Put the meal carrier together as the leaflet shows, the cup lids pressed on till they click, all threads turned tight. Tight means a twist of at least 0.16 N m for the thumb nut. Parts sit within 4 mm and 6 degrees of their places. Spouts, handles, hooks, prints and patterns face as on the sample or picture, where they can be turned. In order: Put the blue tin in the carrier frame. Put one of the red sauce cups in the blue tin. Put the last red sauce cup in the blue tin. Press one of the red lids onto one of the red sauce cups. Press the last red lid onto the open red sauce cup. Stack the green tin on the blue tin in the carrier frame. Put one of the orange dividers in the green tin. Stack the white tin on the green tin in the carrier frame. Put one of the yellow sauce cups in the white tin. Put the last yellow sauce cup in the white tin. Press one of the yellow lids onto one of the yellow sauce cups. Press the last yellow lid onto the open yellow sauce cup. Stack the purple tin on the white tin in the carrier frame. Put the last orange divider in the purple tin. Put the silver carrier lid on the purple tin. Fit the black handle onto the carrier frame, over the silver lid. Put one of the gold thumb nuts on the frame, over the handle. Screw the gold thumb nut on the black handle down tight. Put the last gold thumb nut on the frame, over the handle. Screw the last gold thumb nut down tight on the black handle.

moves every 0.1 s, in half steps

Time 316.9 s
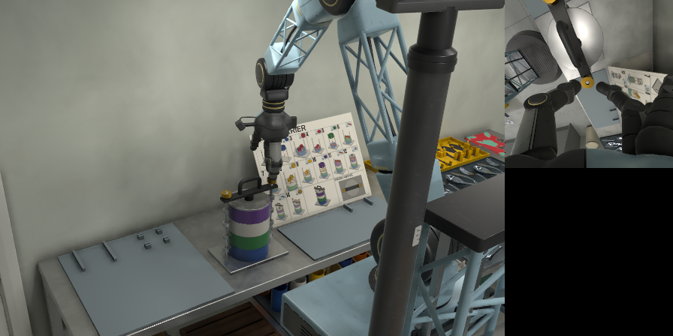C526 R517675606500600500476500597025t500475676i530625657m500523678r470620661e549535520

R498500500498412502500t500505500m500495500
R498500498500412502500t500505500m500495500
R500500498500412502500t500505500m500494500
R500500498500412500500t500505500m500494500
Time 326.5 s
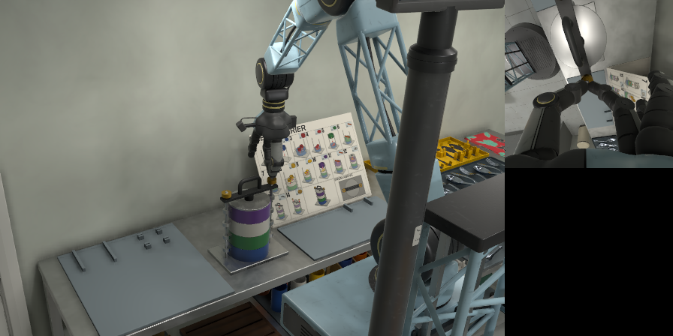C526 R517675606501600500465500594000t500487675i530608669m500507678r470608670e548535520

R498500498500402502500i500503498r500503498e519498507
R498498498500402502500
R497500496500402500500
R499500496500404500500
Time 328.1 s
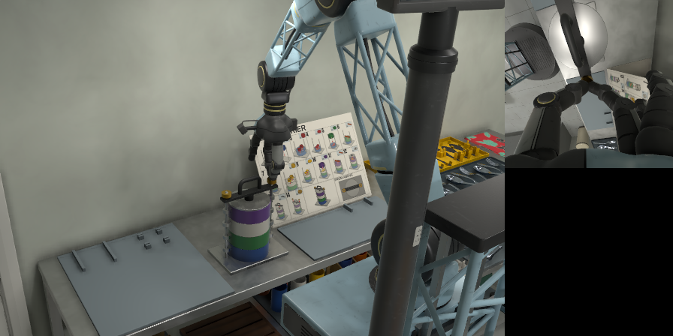C526 R518677607500600500481500598000t500488675i530604672m500507677r470603672e546536521

R500508500502602498500i500493504m500485494r500493503
R502508500502602500500i500494503r500494503
R502508500500604500500i500495502
R502508498500604500500r500497502
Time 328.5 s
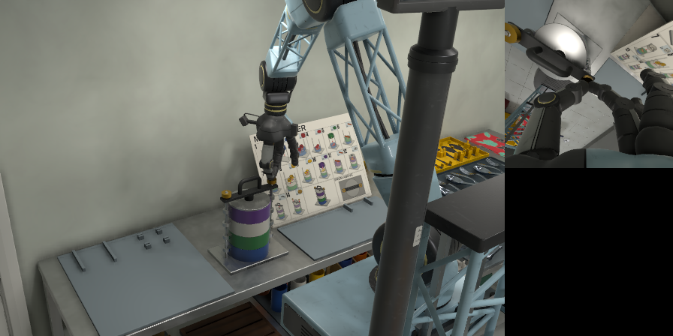C526 R518677606500600500549500587000t500488675i530596675m500506678r470597675e540537518

R502508498500604498500i500498501
R502508498502604498500
R502508498502604498500r500499500
R499508496502606500500
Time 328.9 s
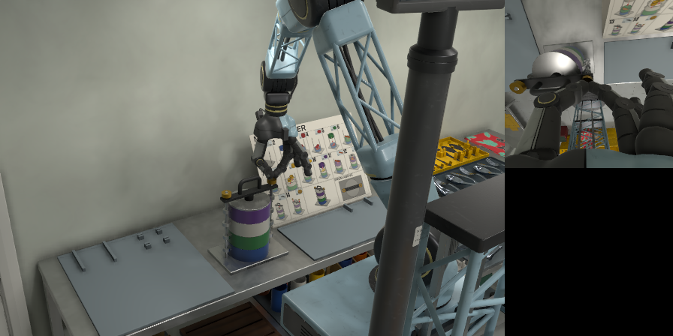C526 R519677606500600500594500535000t500489675i530595676m500506678r470595676e534538515

R499508496500606500500
R500508498500604498500i500499500
R500500498500582498500e457516483
R498490498500550498500
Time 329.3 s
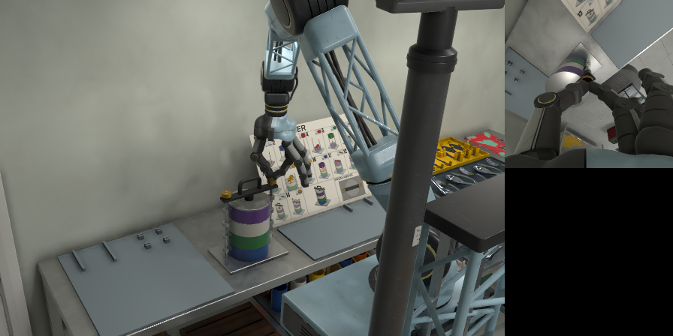C526 R519677605500600500596500473000t500488675i530594676m500506678r470595676e527541511

R500484500500498500500
R501488504500446500500
R503496504500412500500
R499500504500400500500
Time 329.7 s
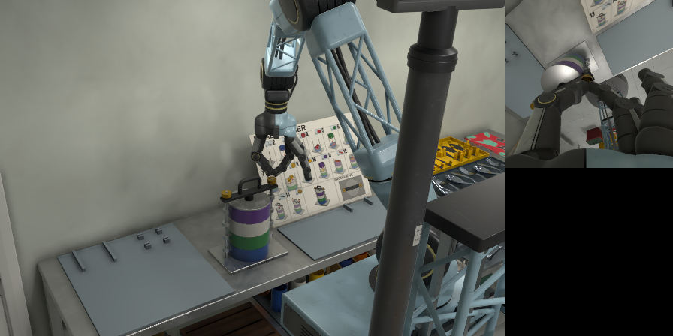C526 R519675606500600500599500511000t500488675i530594676m500506678r470595676e530539512

R498500502498398502500
R498498502498398502500
R499500504500398500500
R496500503500400500500t500505499i500494503m500493497r500493503
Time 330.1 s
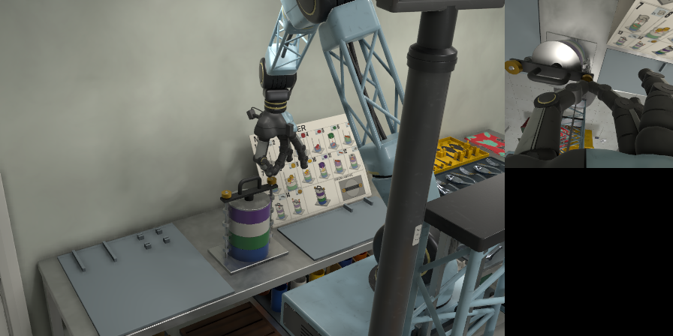C526 R518675607500600500568500573000t500488675i530594676m500506678r470595676e538537516

R496500501500400500500t500501499i500502499m500497498r500501500
R498500500498400502500i500509496r500509496
R498498500498400502500i500514494r500513493
R498498500500402502500i500512494r500512494e522496508
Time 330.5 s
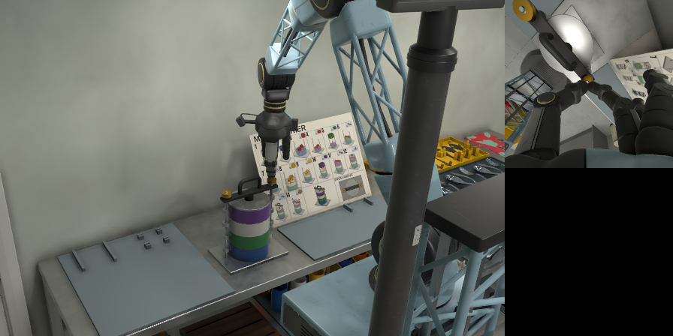C526 R518675607500600500505500600000t500487675i530603672m500507678r470602672e544536519

R496500501500404500500i500508496r500508495
R495502497500404500500i500505497r500505497
R498500498500402500500r500503498
R500500498498402502500i500501499
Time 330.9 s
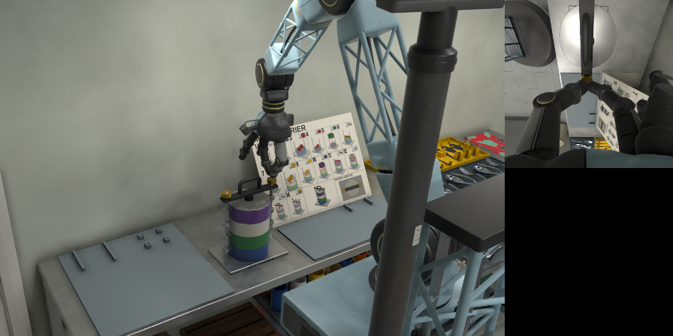C526 R517675606500600500441500581000t500487675i530609669m500507678r470609669e548535520

R498500498498404500500i500501499m500497498
R497500496500404500500
R499498496500404502500m500497499
R501500496500410502500
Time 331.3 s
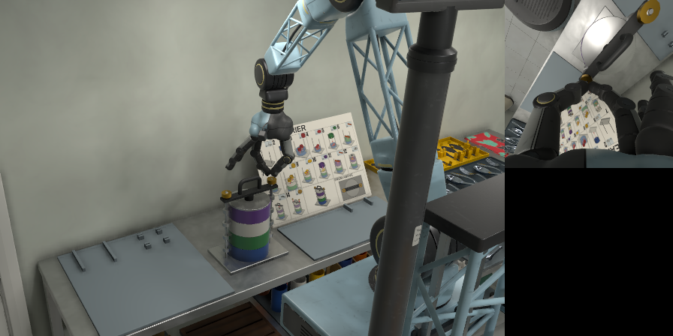C526 R517674606500600500404500527000t500487675i530610668m500508678r470609668e553534522

R502514500500448500500
R500524500500492500500
R498520500500542500500
R500508502500578500500
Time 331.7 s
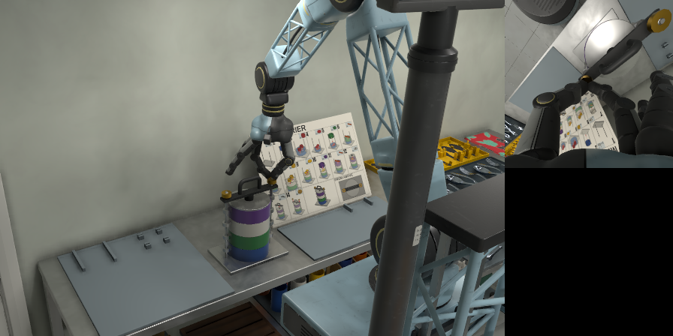C526 R517677606500600501404500528000t500487675i530610668m500507678r470610668e553535524

R500508502500596500500t500505498m500491496
R500508502500600500500t500509497i500495503m500486494r500496503
R502508502500602500500i500492505r500492505
R502508502500602500500i500492505m500486494r500492505e466508490
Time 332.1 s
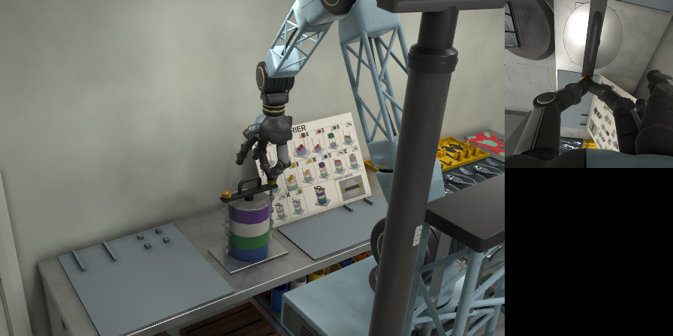C526 R517677606500600500444500583000t500488675i530605671m500506677r470604672e549535522

R502508502500600500500i500492504r500493504
R502508502500600500500r500495502
R502508500500604498500t500509497i500495502r500496502
R502508500500606498500i500496502r500496502
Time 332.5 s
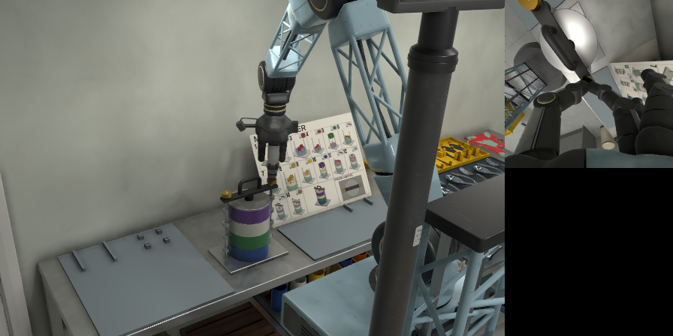C526 R518677607500600500510500600000t500489675i530597675m500506677r470598675e543537520

R502508500502604498500m500485494r500496502
R502508500502604500500r500497501
R502508498502604500500
R502508498500606500500i500499500
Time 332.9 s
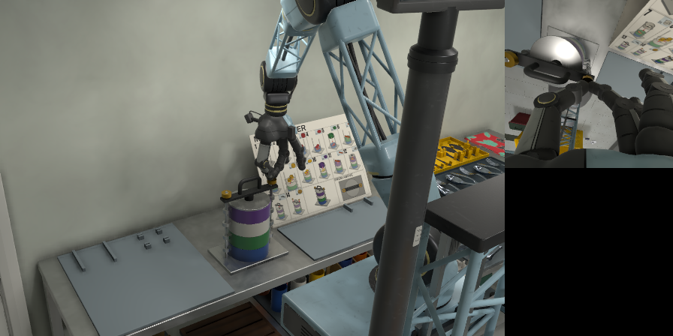C526 R518677606500600500572500569000t500489675i530595676m500506678r470594676e537538517

R502508498500604498500e453516484
R502508498500604498500
R499508496500604498500
R499508496500606498500
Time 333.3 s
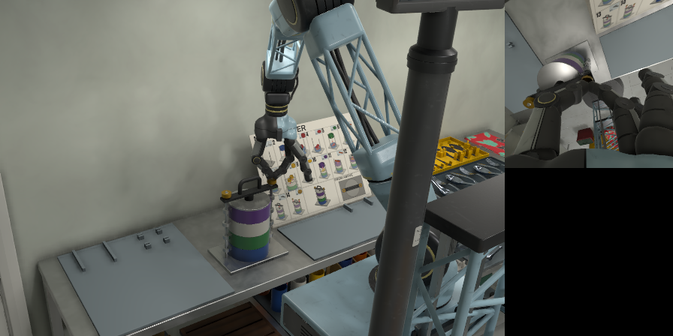C526 R519677606499600500600501505000t500489675i530594676m500506678r470595676e529540513

R500508498500590498500
R500508498502554498500
hold
hold
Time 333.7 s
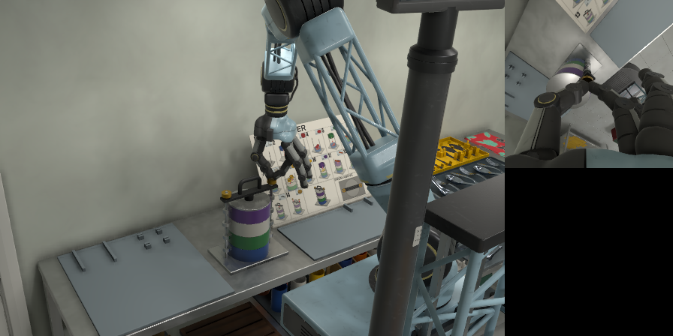C526 R519677605500600501596500473000t500489675i530594676m500506678r470595676e524542511

R500496500498506500500
R500486500
R498486502500470500500
R498492502500428500500
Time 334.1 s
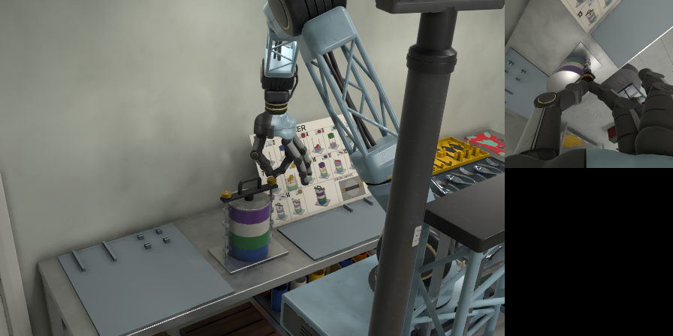C526 R518675605500600500599500484000t500488675i530594676m500506678r470595676e526541510

R499498504500404500500
R501500504500400500500
R498498502500398500500
R498498502498398502500
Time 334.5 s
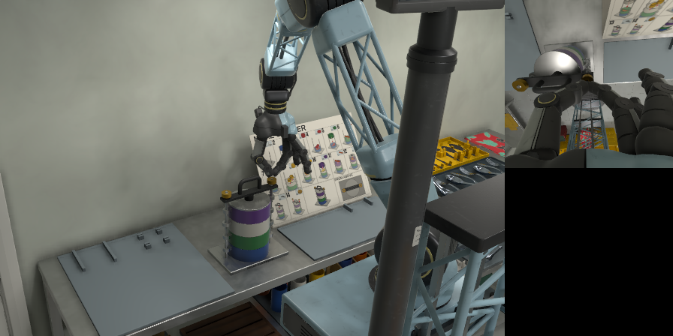C526 R518675606501600500586499552000t500488675i530594676m500506678r470595676e534538514

R499500504498400502500t500508497i500498501m500487494r500498501e529492515
R498500502500400502500t500502499i500497502m500497498r500496502
R496500499500400500500t500501499i500505498r500505498
R498500500500398500500i500511495m500497498r500511495
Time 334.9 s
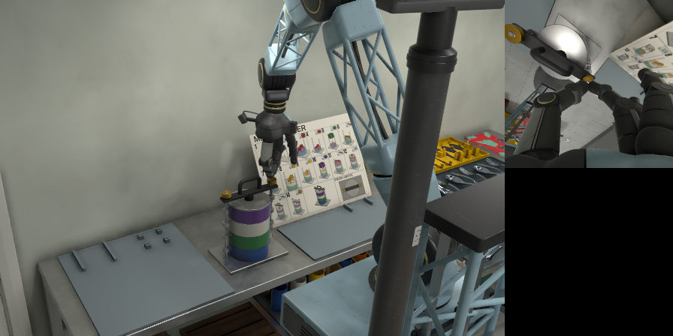C526 R518675606500600500532500595000t500488675i530596676m500507678r470596676e540537517

R498500502500398500500i500513494r500513493
R496500501500400502500i500510495r500510494
R495498497498402500500i500506496r500506496
R498500498498402500500i500504497r500504498
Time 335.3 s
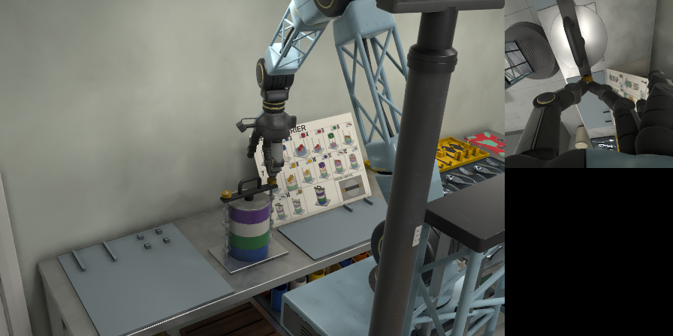C526 R517675606500600500464500593000t500487675i530608670m500507678r470608669e546535519

R498500498500402500500r500503499
R500500498500404502500
R499500496500404502500t500501499
R500500498498404500500r500502498
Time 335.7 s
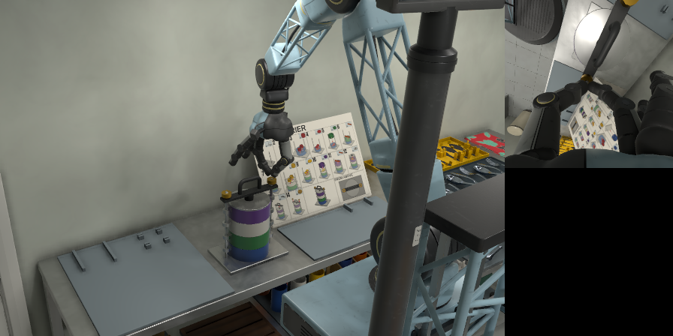C526 R517675606500600501413500550000t500487675i530610668m500507678r470611668e551535521

R499500496498404500500r500503497
R500506498500426500500m500497499r500502498
R500518498500468500500r500499501e495504509
R500522500500518500500e481508505
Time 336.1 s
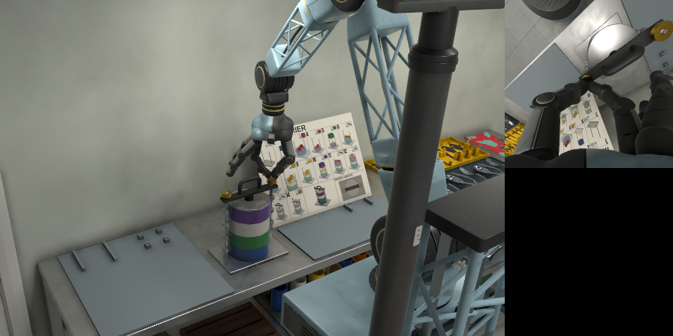C526 R517677605500600500401500512000t500487675i530610668m500507678r470612667e554535524

R498516502500562500500
R501508504500590500500t500504499i500501499m500494498r500499500
R503508504500600500500t500508498i500498501m500489495r500499500
R502508502500602500500t500510497i500493504m500486494r500495503
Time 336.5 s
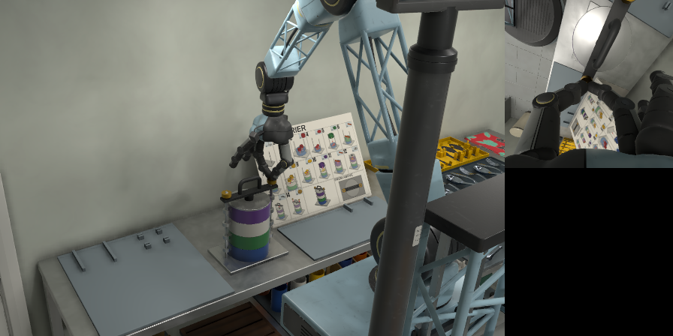C526 R517677606500600500424500565000t500488675i530609669m500506677r470610668e549536522

R502508502500600500500i500492505r500492505
R500508502500600500500i500492505r500492505
R500508502500600498500i500492504r500492504
R502508500502602498500t500509497m500486494r500494503
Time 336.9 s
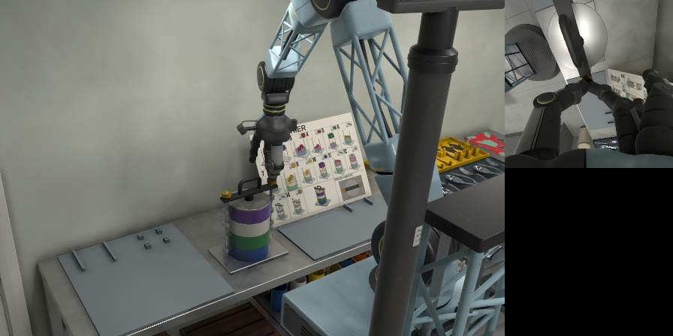C526 R518677607500600499483501599000t500488675i530599674m500506677r470600674e544536521

R502508500502604500500i500495502r500495502
R502508500502606500500r500496502e463508484
R502508500500606500500i500498501e459512485
R502508500500604498500r500498501
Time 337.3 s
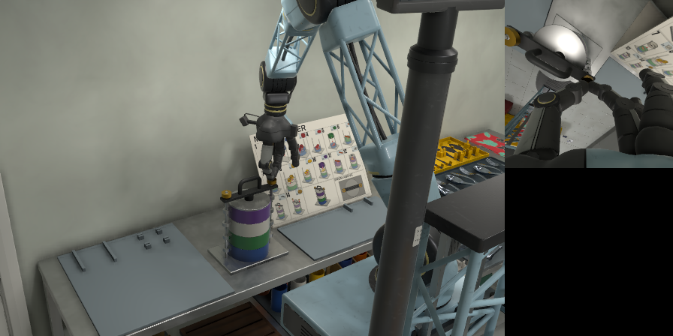C526 R518677606500600500552501585000t500489675i530595676m500506677r470596676e538538517

R502508500502604498500
R502508498502604498500
R502508498502606500500
R502508498500604500500
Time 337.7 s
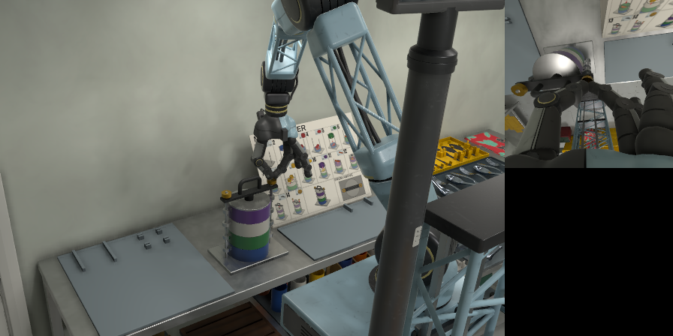C526 R519677606499600500595501531000t500489675i530595676m500506678r470595676e531540514

R500508498500604498500
R500508498500602498500
R500498498500578498500
R500488500500542498500
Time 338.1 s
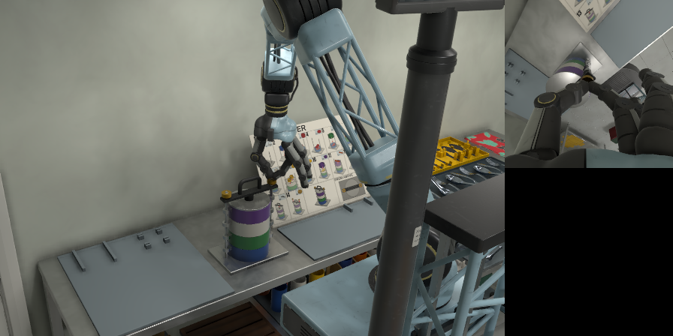C526 R518677605500600500596500472000t500489675i530595676m500506678r470595676e524542511

R500484502500486498500m500485493
R500490502500436500500e525486506
R501498504500408502500e535484514
R499500504500400502500
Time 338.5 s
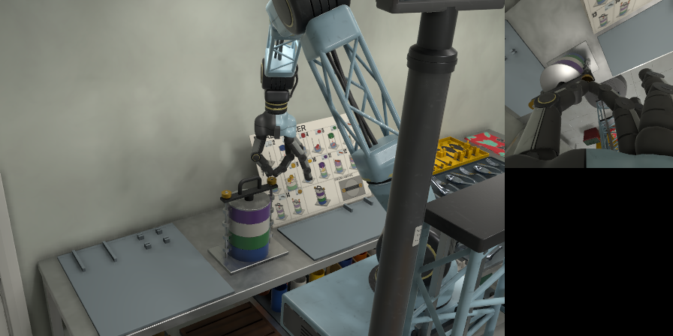C526 R518675606500600500599500515000t500489675i530595676m500506678r470595676e527541511

R498498502500398500500
R498498500500398500500
R498500502500398500500t500507498i500496502m500489495r500496502
R498500502498400500500t500501500i500498501m500496499r500498501
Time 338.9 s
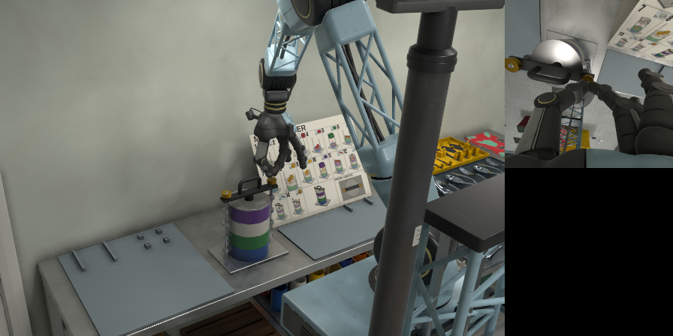C526 R518675606500600500565499576000t500488675i530593677m500507678r470593677e535538514

R498500502498400500500t500501499i500506497m500497498r500506497
R496500501498400502500i500511494r500511494
R496500501500398502500i500512494r500512494
R498500498500398502500i500510495r500509495
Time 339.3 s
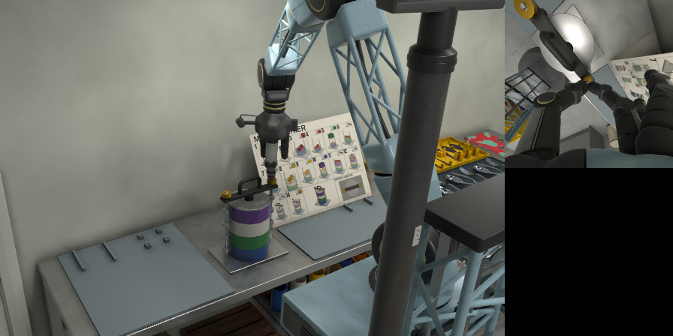C526 R517675607500600500500500600000t500488675i530604671m500507678r470604671e542536518

R498500498500400500500m500496499r500506496
R498500498500402500500i500504498r500504497
R496500499498404500500i500502498
R498500498498404502500t500501499r500502499e518498509
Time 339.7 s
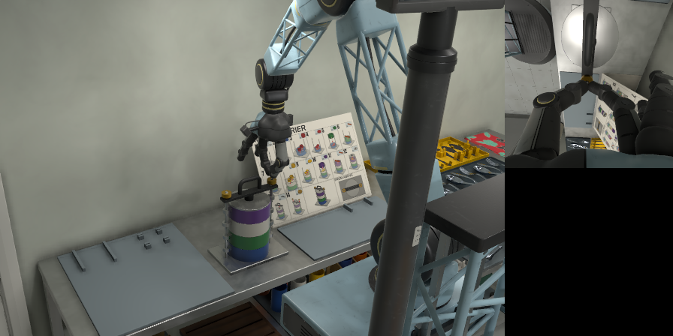C526 R517675606500600500437500578000t500487675i530609669m500507678r470609668e547535520

R500500498500404502500i500501499
R499500496500404502500m500497498
R499498496500404500500
R500504498500420500500
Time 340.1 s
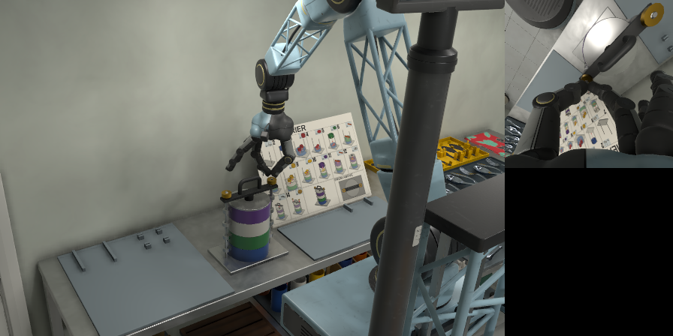C526 R517675606500600500402500522000t500487675i530610668m500507678r470610668e552535522

R500516498m500497499
R500522500500508500500
R500516502500556500500
R501508504500586500500t500503499i500501500m500495498r500501500
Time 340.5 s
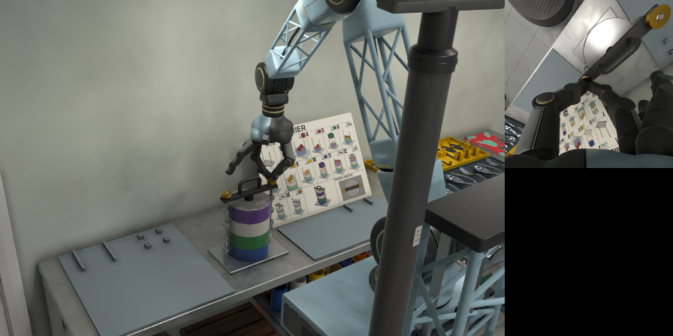C526 R517677606500600500406500534000t500487675i530610668m500507677r470610668e551535523

R501508504500598500500t500507498i500499501m500489496r500499501
R501508504500600500500t500509497i500493504m500486494r500493504
R500508502500600500500t500509497
R500508502500600500500t500509497i500492505r500492505
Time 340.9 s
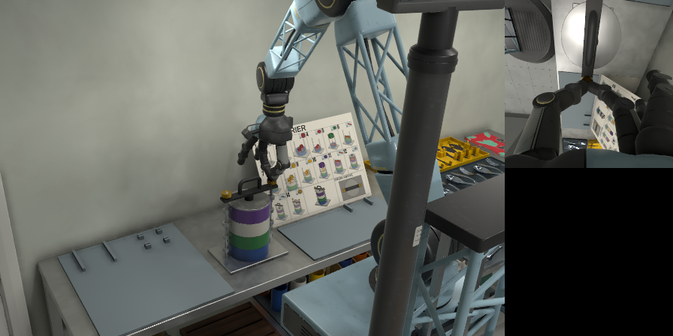C526 R517677606500600500448500585000t500488674i530605671m500506677r470605671e547536521

R502508502500600500500i500492504r500492504
R502508502500602498500t500510497i500493504m500486494r500492504e461508486
R502508500500604498500i500495502
R502508500502604498500i500496502r500496502
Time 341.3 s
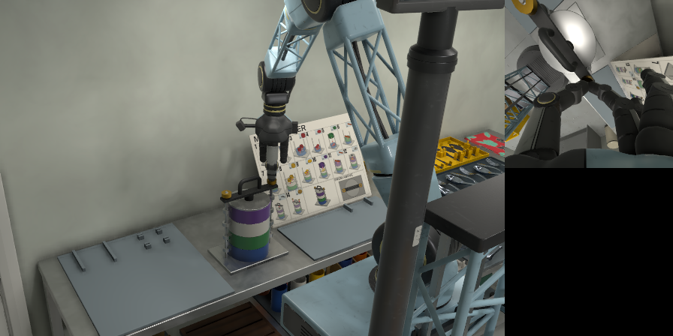C526 R518677606500600499515501599000t500488675i530597675m500506677r470597675e540537519

R502508500502604500500
R502508500502604500500
R502508500502606500500
R502508500502606498500
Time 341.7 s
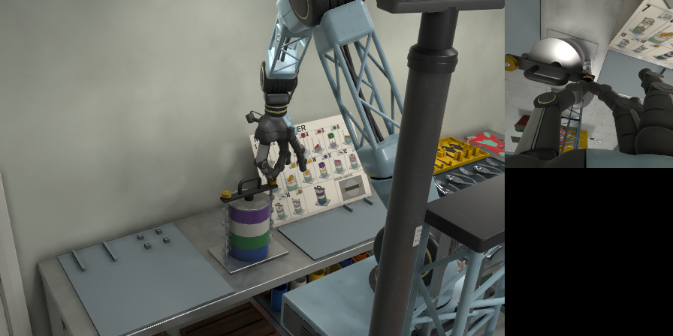C526 R518677606499600500576500565000t500489675i530595676m500506678r470595676e535539516

R502508500500604498500e450518482
R502508498500604498500
R500508498500604498500
R500508498502604498500
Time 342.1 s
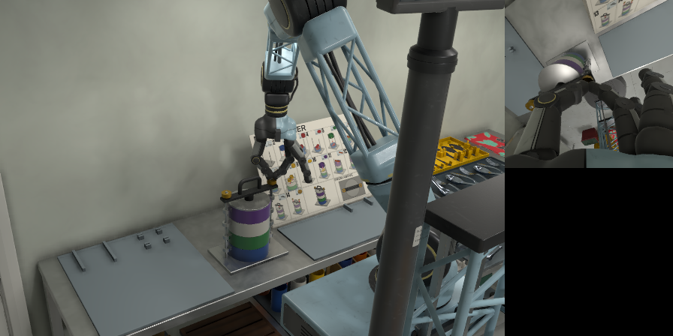C526 R518677606499600500600501499000t500489675i530595676m500506678r470595676e526542512

R500508498500580498500
R500508500500542498500
hold
hold
R500506502500502500500
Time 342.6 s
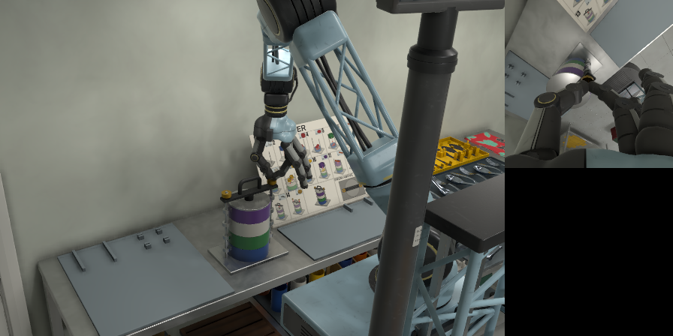C526 R518677605500600500596500473000t500489675i530595676m500506678r470595676e521544510

R500496502500508500500
R500488502500506500500
R500486502500468500500
R500492500500426500500
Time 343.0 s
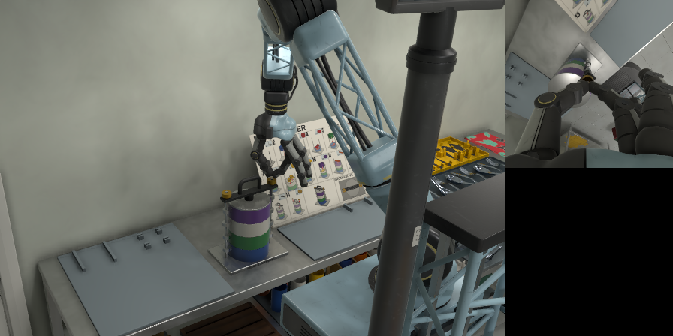C526 R518676605500600500597500477000t500489675i530595676m500507678r470595676e523543510

R501498504500400500500
R501500504500398500500
R498498502500398500500
R498500500500398500500e533488515
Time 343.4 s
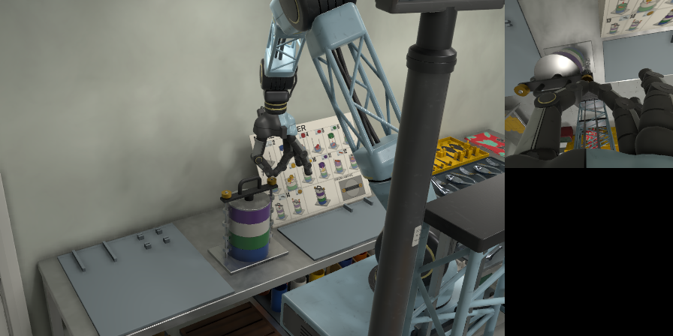C526 R518675606500600500589500545000t500489675i530595676m500507678r470595676e531539513

R496500503500398502500t500507497i500497501m500488494r500497501
R496500503498400502500t500501499m500496498
R498498502498400500500i500505497m500497498r500505497
R498498500500400500500t500501499i500511495r500511495
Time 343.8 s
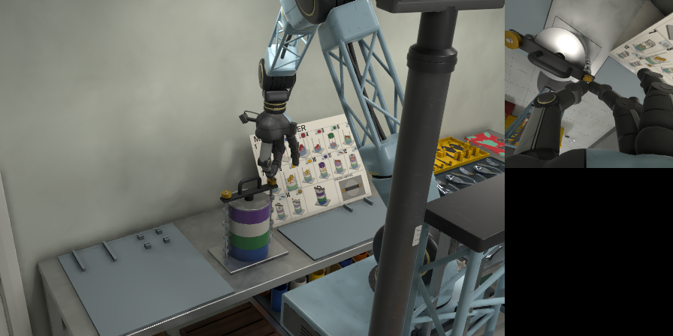C526 R518675607500600500539500592000t500488675i530594677m500507678r470594676e538537516

R496500499500400502500i500513494r500513494
R498500498498400502500i500510495r500510495
R498500500498398500500i500506496r500506496
R496500499500398500500i500504497r500504497e520496509
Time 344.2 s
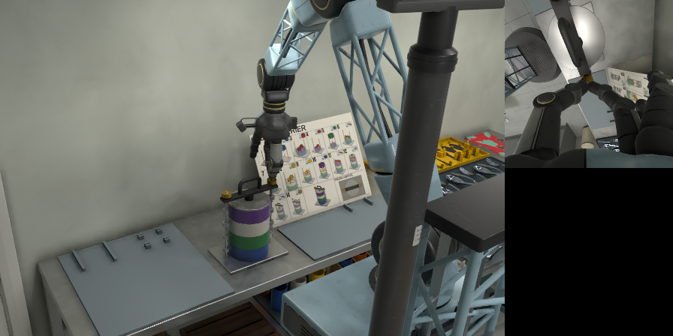C526 R517675606500600500470500595000t500488675i530607670m500507678r470607670e544536519

R497500496500400500500
R499500496500402502500r500502499
R500500498498404502500m500497499
R500500498498404500500
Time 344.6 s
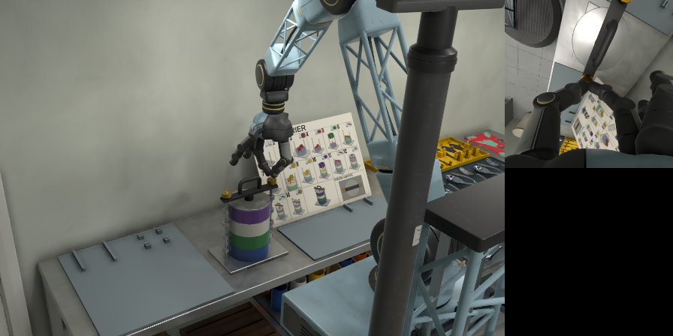C526 R517675606500600500416500554000t500488675i530610668m500507678r470610668e549535521

R499500496500404500500t500501500
R500508498500434500500
R502520500500478500500t500501499
R500522502500530500500
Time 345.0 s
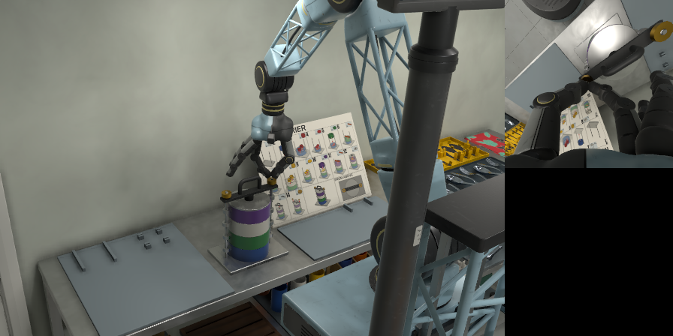C526 R517677606500600500401500512000t500487675i530610668m500508678r470610668e552535523

R500512502500570500500
R500510502500592500500t500504499i500501499m500493497r500501499
R500510502500600500500t500508497i500497502m500487494r500497502
R502510502500602500500t500509497i500493504m500486494r500492505e465508488
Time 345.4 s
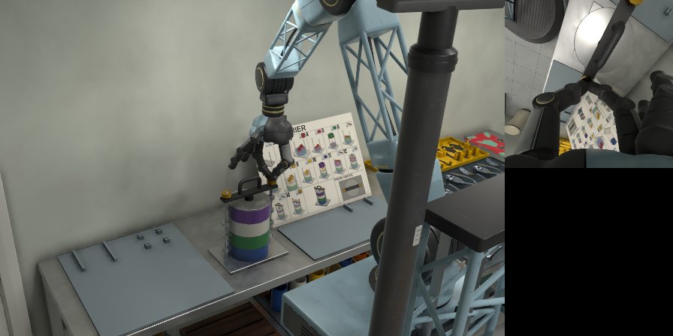C526 R517677606500600500421500561000t500488674i530610668m500506677r470610668e548536522

R500510502500602500500t500509497i500492505r500492505
R500508502500602500500i500492505r500492505
R500508502502604500500i500492504m500486494r500494503
R502508502502606498500t500509497r500495502
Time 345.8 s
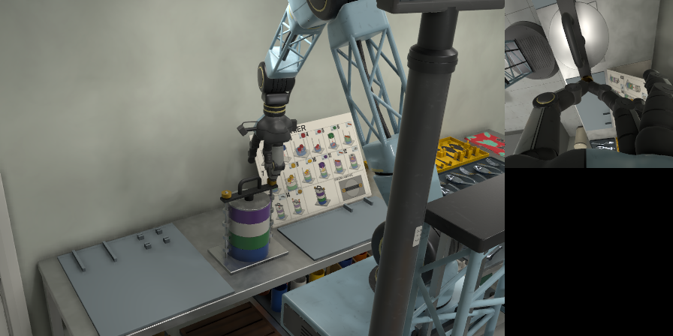C526 R518677606500600500479500598000t500488674i530600674m500506677r470600674e542537519

R502508500502606498500i500495502
R502508500500604500500r500496501
R502508500502604500500r500497501
R502508500502604500500e455514483
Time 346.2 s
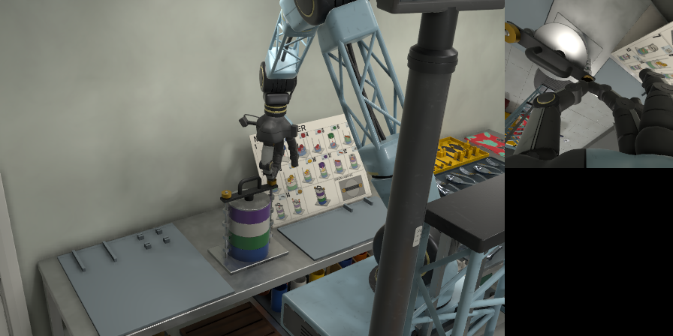C526 R518677606500600500549500587000t500488674i530595676m500506677r470595676e536538517

R500508498502604498500e452516482
R500508498500604498500t500509497e453518484
R502508500500606498500e453518484
R502508498502606500500e450520482
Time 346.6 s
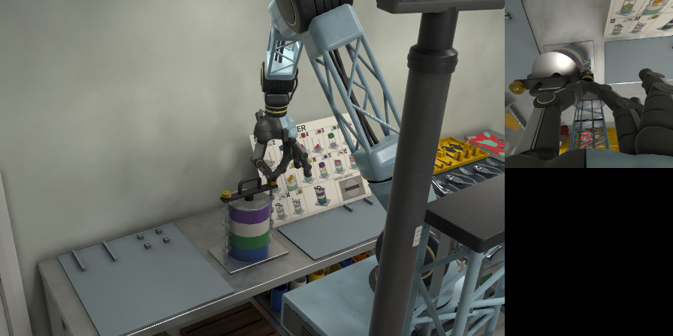C526 R518677606500600499594500534000t500488675i530595676m500506677r470595676e528541513

R500508498502604498500
R500506498500596498500
R500496500500568498500
R500486500500528498500
